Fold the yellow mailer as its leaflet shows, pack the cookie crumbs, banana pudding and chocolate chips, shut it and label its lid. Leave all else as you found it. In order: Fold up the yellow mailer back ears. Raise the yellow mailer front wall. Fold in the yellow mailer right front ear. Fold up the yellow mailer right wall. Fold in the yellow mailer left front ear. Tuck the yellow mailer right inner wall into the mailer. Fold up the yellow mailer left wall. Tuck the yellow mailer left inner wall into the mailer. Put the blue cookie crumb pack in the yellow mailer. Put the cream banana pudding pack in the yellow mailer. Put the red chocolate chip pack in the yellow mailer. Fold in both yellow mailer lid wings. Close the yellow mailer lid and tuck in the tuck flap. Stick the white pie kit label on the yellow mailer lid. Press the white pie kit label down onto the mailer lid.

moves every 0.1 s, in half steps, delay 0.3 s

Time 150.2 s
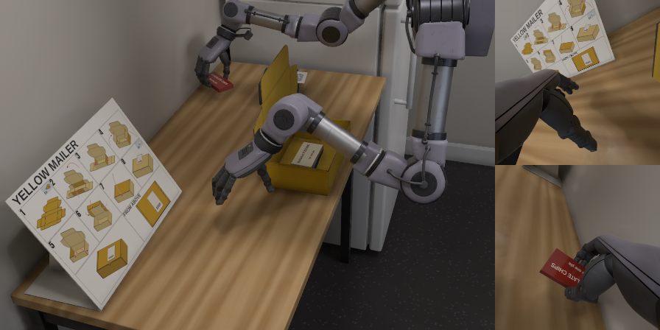C535 R458722697500600500416500446049t515514624i523578625m505579625r486579622l466573609e550677679 L482710530500600500600500506096t515512623i526394624m505394626r484393622l461399604e578696513

R561460553
R560460554
R556464551
R537476534
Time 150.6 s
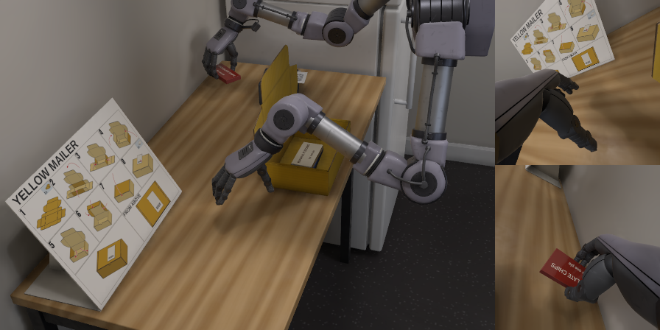C535 R468715706500600500416500447049t515514624i523578625m505579625r486579622l466573609e559681688 L482710530500600500600500506096t515512623i526394624m505394626r484393622l460399604e578696513

hold
hold
hold
B499500500
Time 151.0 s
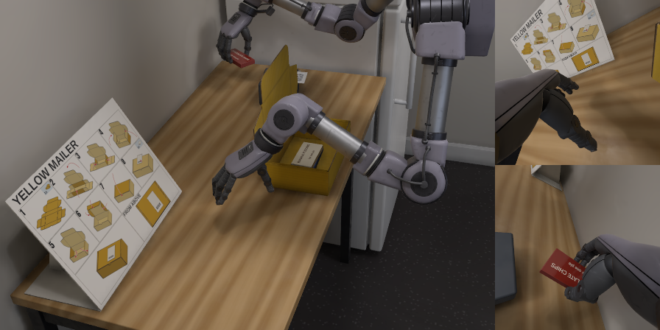C535 R476710713500600500416500447049t515514624i523578625m505579625r486579622l466573609e566681696 L482710530500600500600500506096t515512623i526394624m505394626r484393622l461399604e578696513

Rt502514499 B495503500
B486508500
B476514500
B466520500
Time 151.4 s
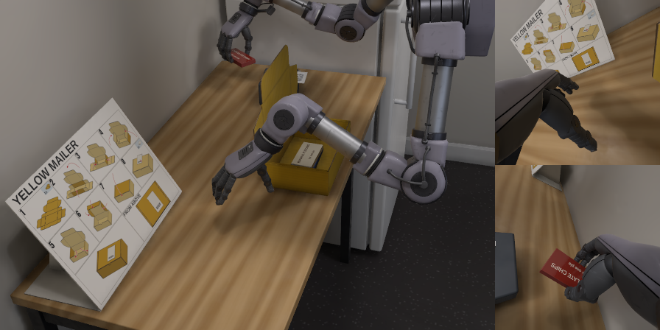C535 R477710713500600500416500446049t515514624i523578625m505579625r486579622l466573609e566681695 L482710529500600500600500506096t515512623i526394624m505394626r484393622l460399604e578696512

B458525500
B452529500
B447533500
B442535500
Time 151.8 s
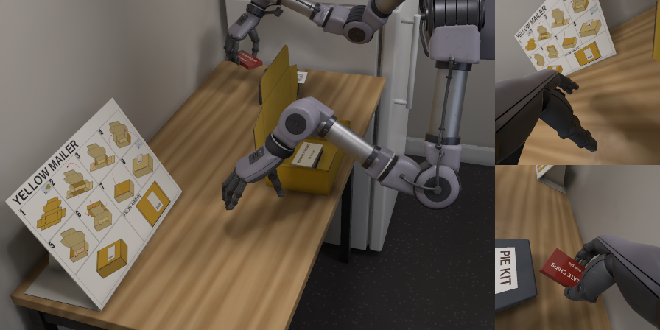C535 R488710703500600500416500446049t516514625i523578625m505579625r486579622l466573609e577681685 L493710519500600500600500506096t515512623i526394624m505394626r484393622l460399604e589696503

B440536500
B440536500
B443534500
B446532500
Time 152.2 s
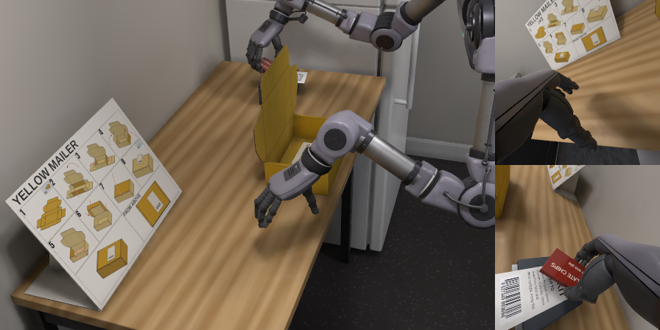C535 R505710687500600500416500446049t516514625i523578625m505579625r486579622l466573609e598681667 L511710503500600500600500506096t515512623i526394624m505394626r484393622l460399604e610696484

B452529501
B459525501
B467520500
B476514500
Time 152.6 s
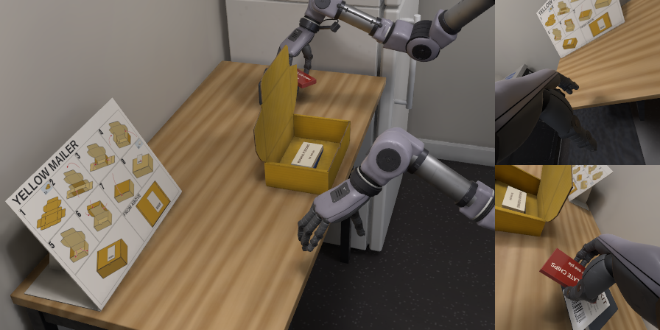C535 R528710666500600500416500446049t516514625i523578625m505579625r486579622l466573609e618681649 L534710483500600500600500506096t515512623i526394624m505394626r484393622l461399604e630696466

B486508500
hold
hold
hold
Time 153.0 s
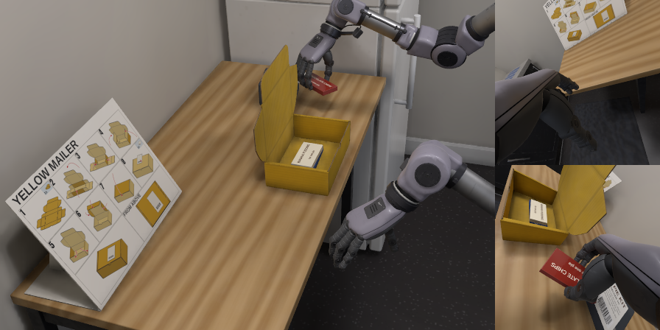C535 R538710657500600500416500446049t516514625i523578625m505579625r486579622l466573609e627681640 L544710474500600500600500507096t515512623i526394624m505394626r484393622l461399604e639696457

hold
hold
Rt500514498m500495499
hold
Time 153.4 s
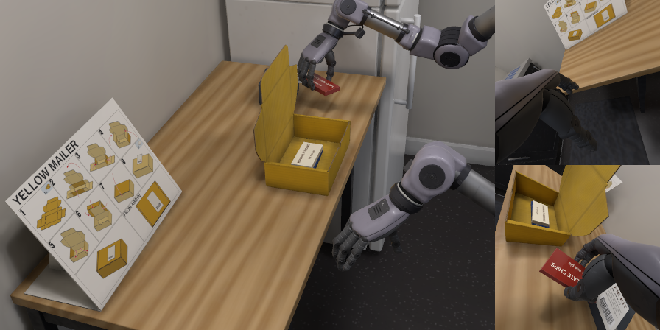C535 R537710658500600500416500446049t516514625i523578625m505579625r486579622l466573609e627681640 L543710474500600500600500507096t515512623i526394624m505394626r484393622l461399604e639696458

hold
R517498464500490500500
R533496428500480500500
R543498406500474500500
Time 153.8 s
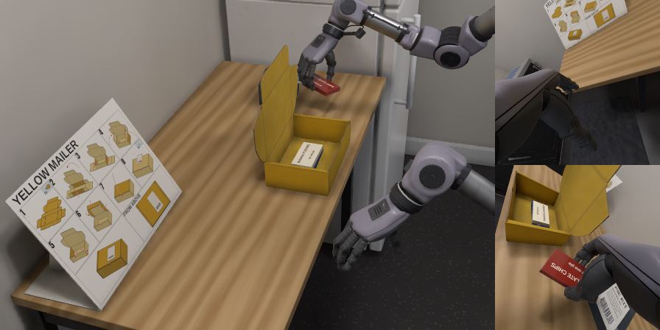C535 R537710658500600500416500446049t515514625i523578625m505579625r486579622l466573609e627681640 L543710474500600500600500507096t515512623i526394624m505394626r484393622l461399604e639696458

R544498408500474500500
R540496409500474500500
R535496407497474499500
R512496405497472499500
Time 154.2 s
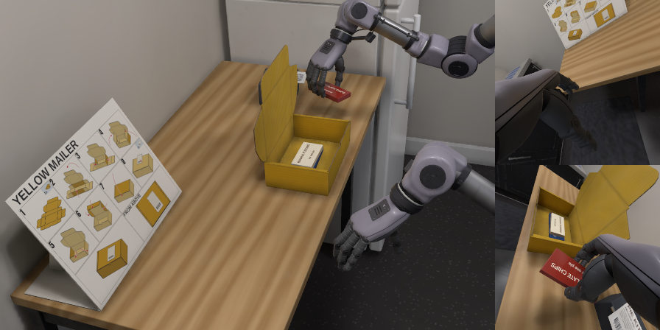C535 R546709639500600501427500432049t515514625i523578625m505579625r486579622l466573609e632688634 L543710474500600500600500507096t515512623i526394624m505394626r484393622l460399604e639696458

R489498406499474498500
R460496415500474500500
R439498424500474500500
R427498430500474500500
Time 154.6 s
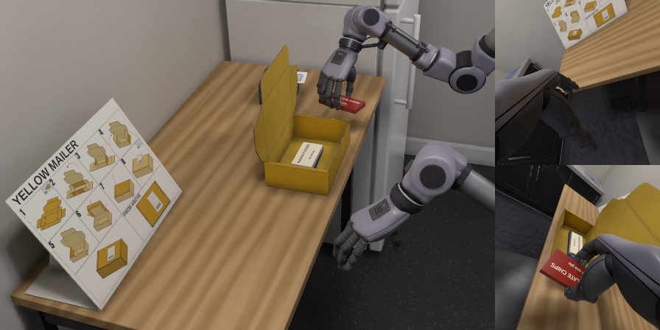C535 R547709620500600500441500419049t515514625i523578625m505579625r486579622l466573609e630692619 L543710474500600500600500507096t515512623i526394624m505394626r484393622l460399604e639696458

R426498433500474500500
R428498434500474500500
R433498438500476500500
R456498461498486501500
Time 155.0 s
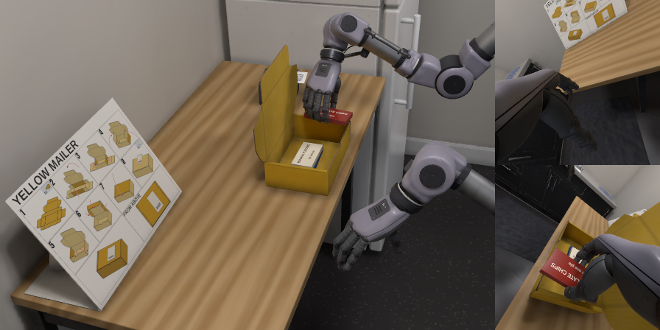C535 R535709607500600500455500411049t515514625i523578625m505579625r486579622l466573609e615684606 L543710474500600500600500507096t515512623i526394624m505394626r484393622l460399604e639696458

R485500487
R500502500501500502500
hold
hold
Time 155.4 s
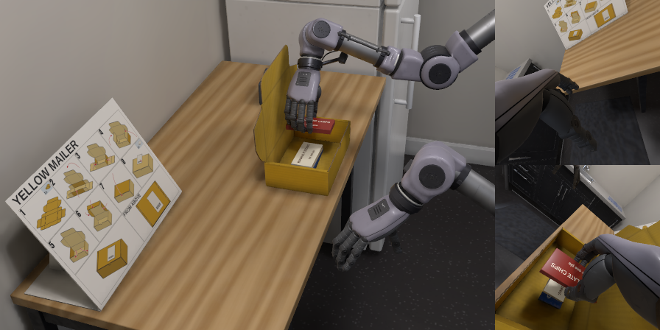C535 R525709598500600500465500406049t515514625i523578625m505579625r486579622l466573609e606675602 L543710474500600500600500506096t515512623i526394624m505394626r484393622l460399604e639696458

hold
hold
hold
hold
R499498503
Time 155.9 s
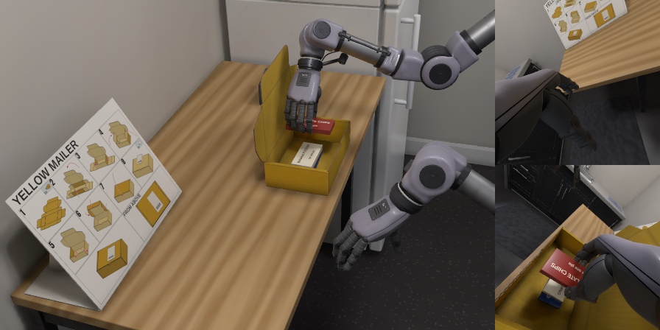C535 R525709598500600500465500406049t515514625i523578625m505579625r486579622l466573609e606676601 L543710474500600500600500507096t515512623i526394624m505394626r484393622l461399604e639696457

hold
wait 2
R499528498
R499554498
R502568499
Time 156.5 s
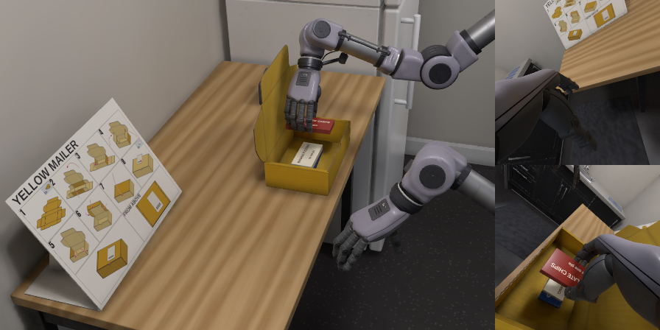C535 R525709599500600500465500406049t515514625i523578625m505579625r486579622l466573609e606675602 L543710474500600500600500507096t515512623i526394624m505394626r484393622l460399604e639696457

R500564500
R500552500
R500536500
R500518500
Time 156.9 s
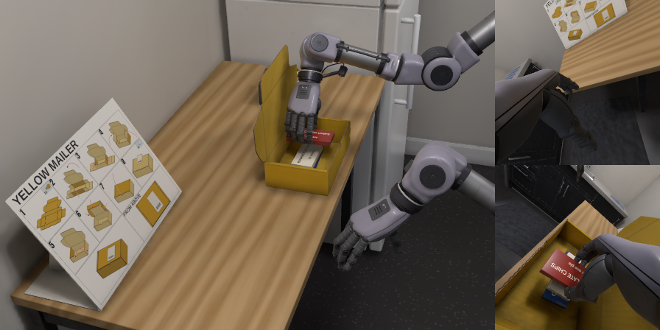C535 R525721599500600500466500406049t515514625i523578625m505579625r486579622l466573609e607677602 L543710474500600500600500507096t515512623i526394624m505394626r484393622l461399604e639696458

R500506500
hold
R500500500
Rt501510499i500495500m500496499
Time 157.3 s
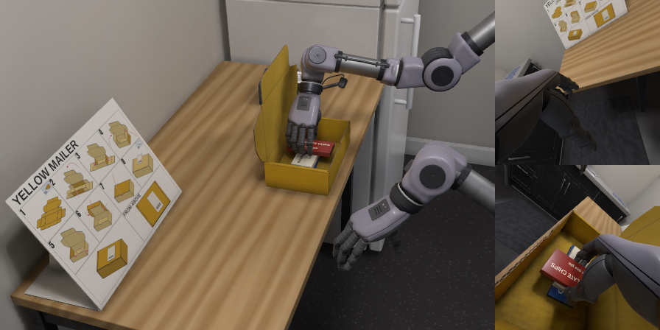C535 R525726599500600500465500406049t515514625i523578625m505579625r486579622l466573609e607677602 L543710474500600500600500507096t515512623i526394624m505394626r484393622l460399604e639696458

Rt500504500i500498500m500499500r500499500
Rt500499500i500501500m500501500r500501500
Rl500501500
Ri500501500m500501500r500501500l500502500
Rt500499500i500501500m500501500r500502500
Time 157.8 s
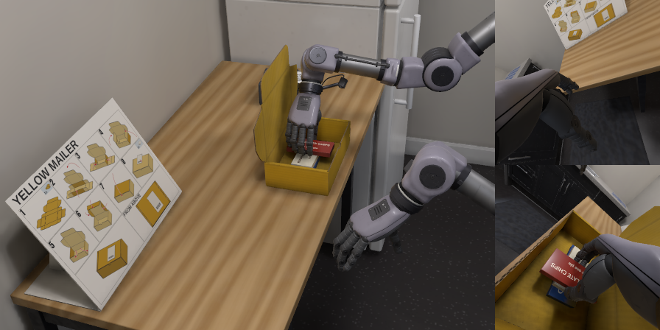C535 R525726599500600500465500406053t515512625i523580626m505580625r486580622l466575609e608677602 L543710474500600500600500507096t515512623i526394624m505394626r484393622l461399604e639696457

Rt500497500i500503500m500503500r500504500l499504500
Rt500493500i501506500m500506500r499506500l498508500
Rt500492500i501509500m500509500r499508500l497513500
Rl498511499
Rt500498500
hold
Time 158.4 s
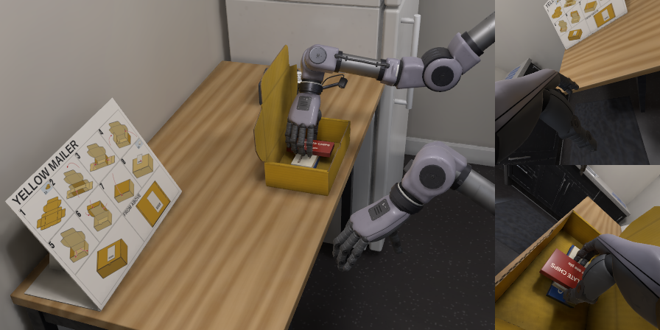C535 R525726599500600500465500406065t515506625i524586626m505586625r486586622l464584610e608677602 L543710474500600500600500507096t515512623i526394624m505394626r484393622l461399604e639696457

hold
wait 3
R500494500
R500468500
R500440500
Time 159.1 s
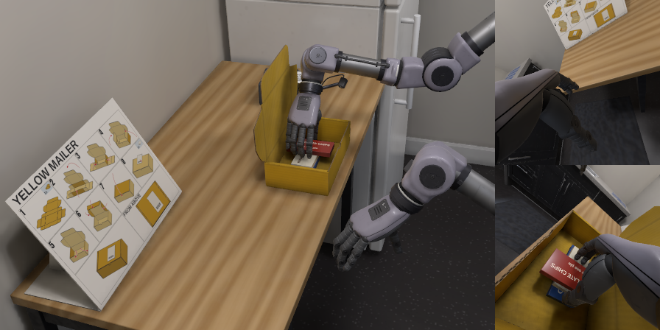C535 R525726599500600500465500406070t515504625i524590626m505590625r485590622l464586610e607677602 L543710474500600500600500507096t515512623i526394624m505394626r484393622l461399604e639696457

R498424501
R500426500
R500452500
hold
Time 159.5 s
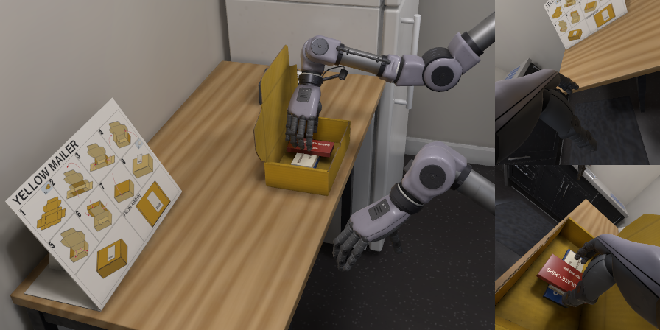C535 R525714599499600500465500406070t515504625i524590626m505590625r485590622l464586610e607677602 L543710474500600500600500507096t515512623i526394624m505394626r484393622l461399604e639696457

R500500500
hold
hold
hold
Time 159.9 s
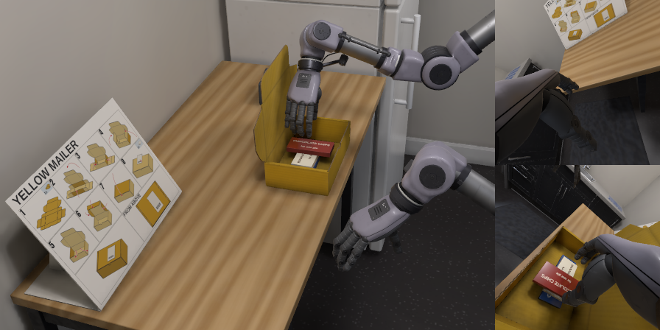C535 R525710599500600500465500406070t515504625i524590626m505590625r485590622l464586610e606676601 L543710474500600500600500507096t515512623i526394624m505394626r484393622l461399604e639696457

R528500494t500502500i500497500m500497500r500497500l500499499 L482494515513496505500t500492502i500503501m500503500r500504500l501503502
R556500488t500506500i499494500m500493500r501494500l501496499 L465490529528494509500t500488502i499507501m500506500r501507500l501506503
R574502484t500509500i499491500m500490500r501491500l501493499 L458488534535492510500t500486501i499510501m500509500r501510500l502508504
R569500487t500511500i499490500m500489500r501490500l501494499 L459488536535490510500t500488500i499510500m500511500r501510500l502509504
R543500494t500510500i499489500m500489500r501489500l501493499 L457488537535490510500t500491500i499509500m500511500r501510500l502509503
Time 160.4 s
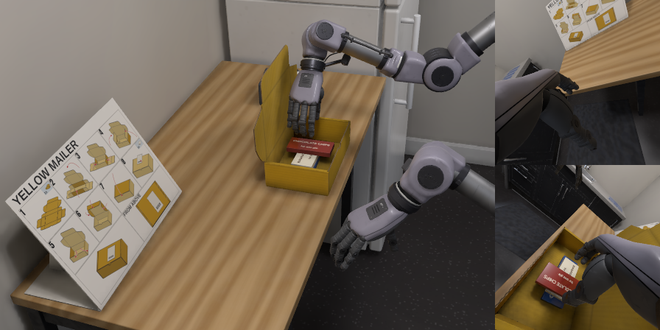C535 R530710598500600500465500406065t515506625i524587626m505587625r486587622l464583611e610680600 L540709477497600509600502509093t515506624i526398626m505397625r484397622l461402605e638696457

Rt500510500i499489500m500489500r501489500l502492500 L457488537534492513500t500491500i499510500m500511500r501510500l502510502
Rt500510500i499489500m500489500r501489499l502490500 L457488535534492513500t500490500i499510500m500511500r501511500l502510500
Rt500510500i499489500m500489500r501489499l502490500 L457488537534492513500t500489500i499510500m500511500r501511500l502509500
Rt500511500i499494500m500495500r501494500l502490500 L458490539535490510500t500490500i499510500m500511500r501511500l502509500
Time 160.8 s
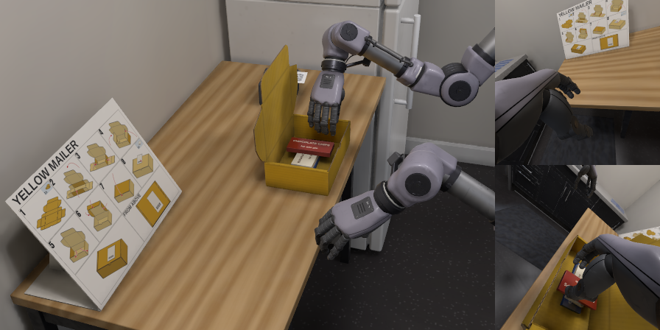C535 R540710596499600500465500406036t515520625i523572626m505571625r487572622l467572609e617686596 L529706487487592536598507517062t515490625i524413626m505413625r486412622l464416610e634696458

R500500500t500505500i499494500m500495500r500495500l501495500 L460490538535490510500t500491500i499511500m500511500r501511500l502510500
Rt500505500i500496500m500496500r500496500l501497500 L457490537535492510500t500491500i499511500m500511500r501511500l502510500
Rt500504499i500497499m500498499 L459492536534492511500t500490500i499511500m500511500r501511500l502510500
Rt501514496i499492498m500496499 L459492536534490511500t500489500i499511500m500511500r501511500l501505500
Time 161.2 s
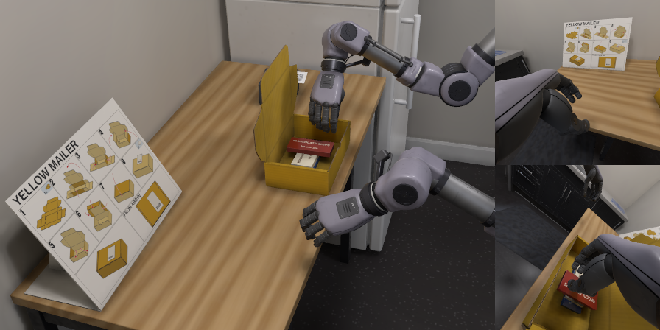C535 R540710596500600500465500406017t515530625i522562626m505562626r488563622l469562609e617686597 L520703496477579557596509526037t515478625i523427626m505427626r487426622l467429610e631697462

Rt500502500i500498500m500499500 L458492539534490513500t500495500i499507500m500506500r501506500l501505500
Rt501506498i500496499m500498499 L458492539534490513500t500496500i500505500m500505500r500505499l501504500
Rt500495502i500503501m500501501 L458490539534492511500t500496499i500504499m500502499
L458492539535492510500t500498500i500502500r500502500
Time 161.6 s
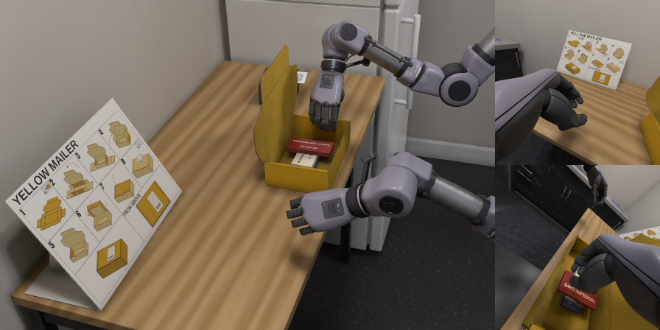C535 R540710596500600500465500406005t515538623i521557625m505559625r488560621l469561609e617686596 L511701504467560573594510534015t515468625i522438626m505438626r488438622l469437610e629699470

Rm500501501 L458492539535490510500t500499500m500501500
L458494539534490511500
L457492541534490511500
L458492539534492511500
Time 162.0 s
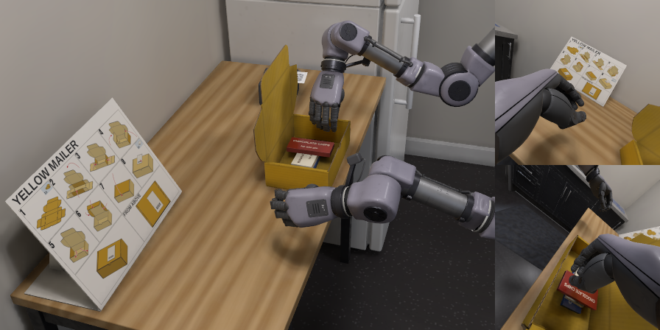C535 R540710596500600500465500406009t515535625i521559626m505560626r488560621l469561609e617686596 L502698513459537583591507542011t515466625i522441626m505440625r488440622l469439610e625699479

L459492540535492510500
L459494540534490511500
L461494540531490510500
L475496522520494506500
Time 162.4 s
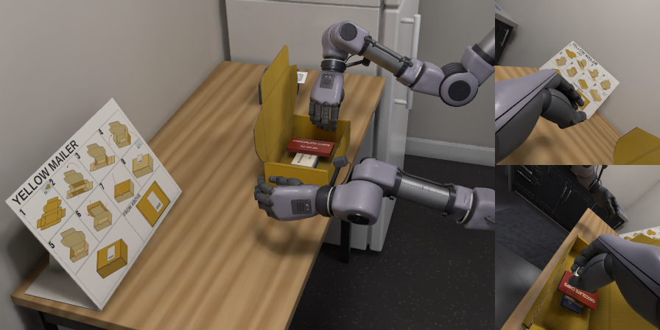C535 R540710596500600500465500406010t515535625i521559626m505560626r488560621l469561609e617686596 L494696520453515587588503547010t515466625i522441626m505440625r488440622l469439610e619699488

hold
hold
L502500499
B501500499
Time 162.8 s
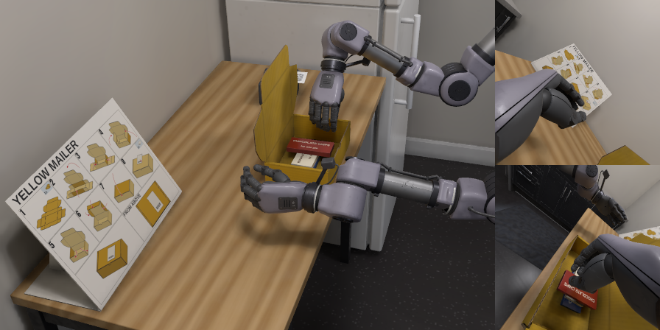C535 R540710596500600500465500406010t515535625i521559626m505560626r488560621l469561609e617686597 L488694525448500586586500552010t515466625i522441626m505441625r488440622l469439610e615697494

B504501489
B510504471
B516506454
B518507449
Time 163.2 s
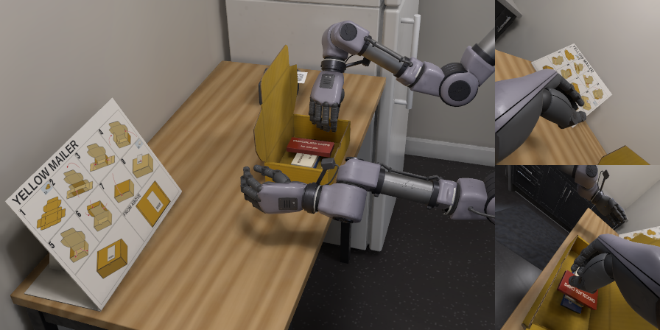C535 R540710598500600500463500407010t515535625i521559626m505560626r488560621l469561609e617686597 L487694529450500587587500550010t515466625i522441626m505441625r488440622l469439610e615697494

B516506455
B510504471
hold
hold
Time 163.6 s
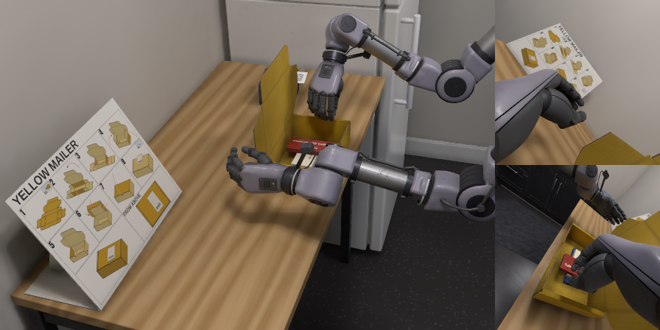C535 R541710614500600500451500413010t515535625i521559626m505560626r488560621l469561609e618686602 L479694553462500593593500538010t515466625i522441626m505441625r488440622l469439610e601697501

hold
hold
hold
hold
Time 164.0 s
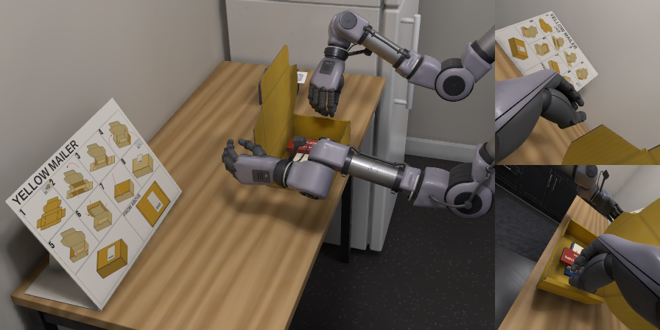C535 R541710615500600500451500413010t515535625i521559626m505560626r488560621l469561609e618686603 L479694554463500593593500537010t515466625i522441626m505441625r488440622l469439610e599697502

R498494514487510501500
R496488530476522500500
R497486541470526501500
R498488538470526501500
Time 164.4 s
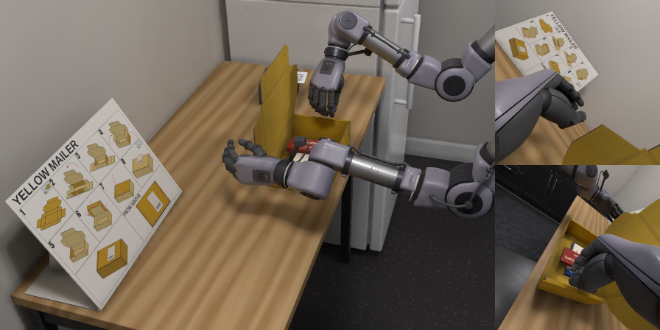C535 R541709615500600497449497414010t515535625i522559626m505560626r488560621l469561609e618686605 L479694554463500593593500537010t515466625i522441626m505441625r488440622l469439610e599697502

R498488534470526501500
R498488534470528501500
R497488537470526501500
R497488537470526501500
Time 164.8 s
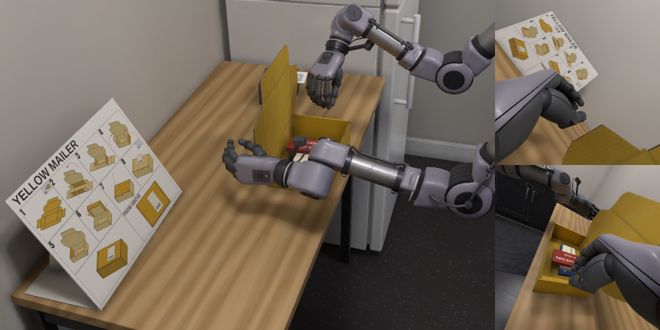C535 R540706622497597476433480428010t515535625i522559626m505560626r488560621l469561609e624688619 L479694554463500593593500537010t515466625i522441626m505441625r488440622l469439610e599697502

R499488536470526502500
R498490534470526502500
R498490534470526501500
R498490534470528501500
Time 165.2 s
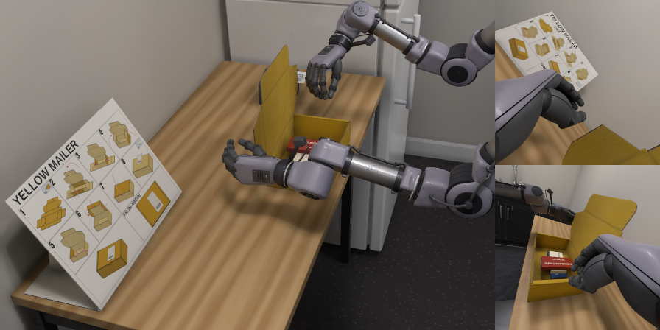C535 R539703629490590457422466448010t515534625i522559626m505560626r488560621l469561609e631688630 L479694554463500593593500537010t515466625i522441626m505441625r488440622l469439610e599697502

R499490536471528500500
R500490533471526500500
R498490534470526501500
R498490534470526502500
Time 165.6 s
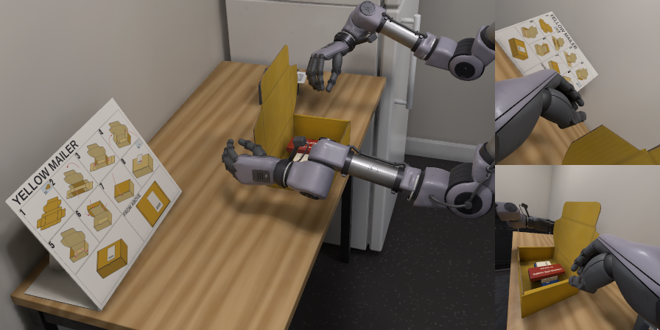C535 R539701636480579441414458472010t515534625i522559626m505560626r488560621l469561609e639688637 L479694554463500593593500537010t515466625i522441626m505441625r488440622l469439610e599697502

R498490534470526502500
R499492531470526501500
R498492529470526501500
R496492530471526500500
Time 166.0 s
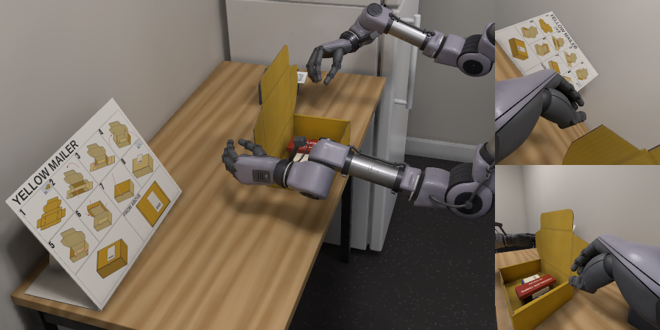C535 R537698643466563430411454501010t515534625i522559626m505560626r488560621l469561609e646688642 L479694554463500593593500537010t515466625i522441626m505441625r488440622l469439610e599697502

R492490530472526502500
R488490527470526501500
R485492524470528501500
R480494520470528501500
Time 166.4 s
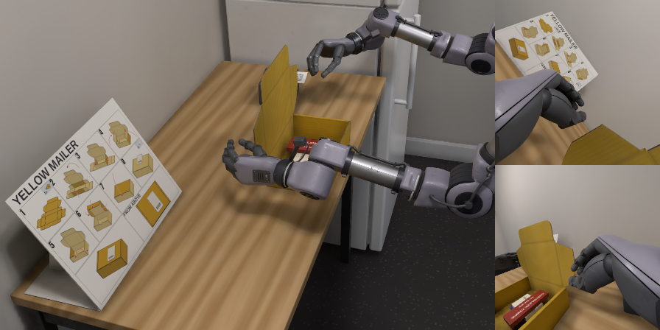C535 R536695650452547426414456528010t515534625i522559626m505560626r488560621l469561609e651689643 L479694554463500593593500537010t515466625i522441626m505441625r488440622l469439610e599697502

R475496513472526502500
R471498509471526500500
R470500502471526500500
R469500499470526501500
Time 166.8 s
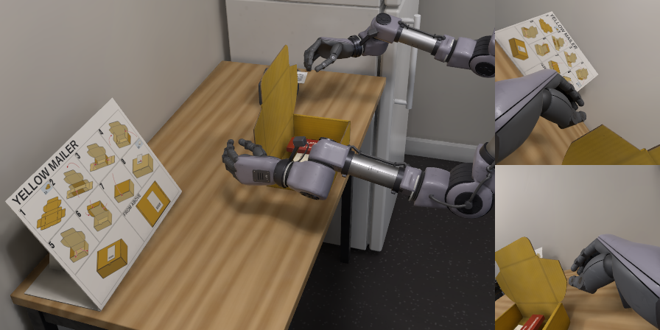C535 R531693654438531428422465552010t515534625i522559626m505560626r488560621l469561609e653691641 L479694554463500593593500537010t515466625i522441626m505441625r488440622l469439610e599697502

R469502494470526502500
R469504494470526501500
R468504492471528500500
R468504492471528500500
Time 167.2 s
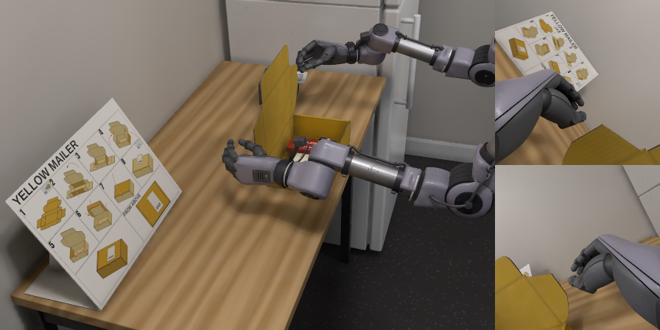C535 R524693654425515435434478572010t515534625i522559626m505560626r488560621l469561609e650694632 L479694554463500593593500537010t515466625i522441626m505441625r488440622l469439610e599697502

R467504491470528501500
R468504492472526502500
R480502494483516501500
R492500497
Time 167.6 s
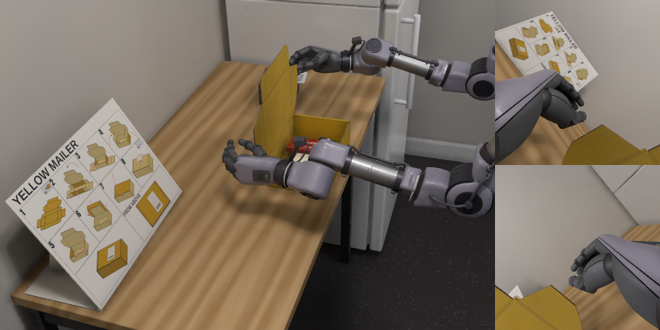C535 R517693653414502449449496586010t515534625i522559626m505560626r488560621l469561609e643697618 L479694554463500593593500537010t515466625i522441626m505441625r488440622l469439610e599697502

hold
hold
hold
R500500500
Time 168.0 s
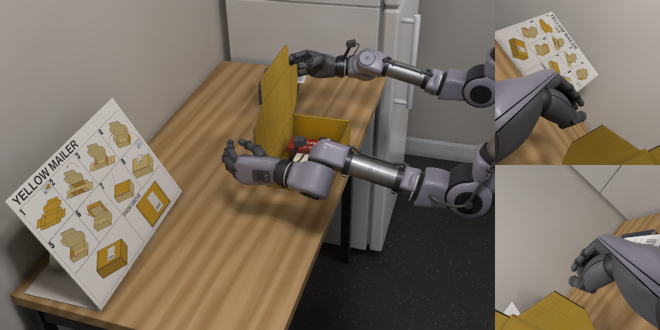C535 R515693653412500453453499588010t515534625i522559626m505560626r488560621l469561609e640697613 L479694554463500593593500537010t515466625i522441626m505441625r488440622l469439610e599697502

hold
R499500498
hold
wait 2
R501498493 L504498505
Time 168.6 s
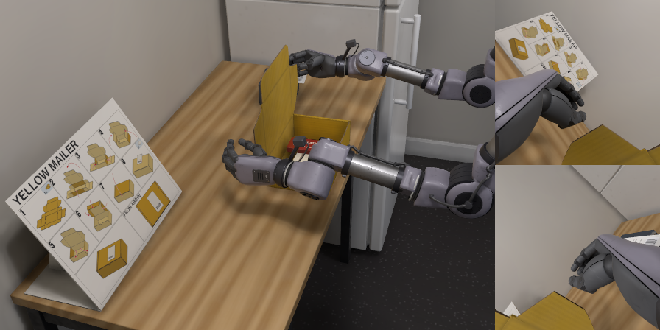C535 R515693652412500453453499588010t515534625i522559626m505560626r488560621l469561609e640697613 L479694554463500593593500537010t515466625i522441626m505441625r488440622l469439610e599697502

R500498485 L511496510500498500500
R500500480 L515494513
R500500480500498500500 L515496513
R504500480 L516496510
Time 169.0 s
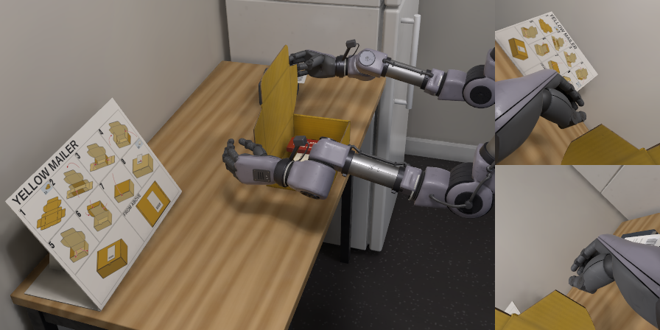C535 R515693650412500453453500588010t515534625i522559626m505560626r488560621l469561609e640697612 L480694555462500593593500538010t515466625i522441626m505441625r488440622l469439610e601697503

R511500480 L521498508
R516502482 L526500504
R519500483 L526500499t500501500
R517500484t499496501 L524500500
